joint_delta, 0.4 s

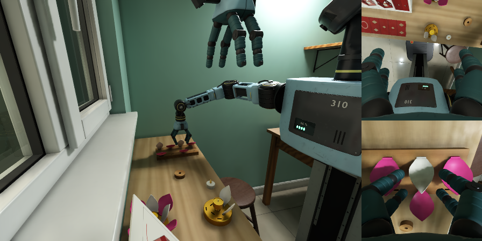R joints 78 94 -94 86 -88 74 -4, 364 -585 75, -1 0 -100, -100 8 1, 52, tips 19 -34 131, 19 34 131, -19 33 131, -19 -33 131. L joints 155 -11 -134 47 -11 107 -47, 411 -28 512, 0 0 -100, 0 -100 0, 112, tips 19 66 131, 19 -66 131, -19 -66 131, -19 66 131. Torso joints 656. Base. Camera 631 314 498, -27 -92 -30, -96 29 -3

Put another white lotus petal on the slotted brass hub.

R484493488492503468499499t500499500i500500500m500500500r500500500
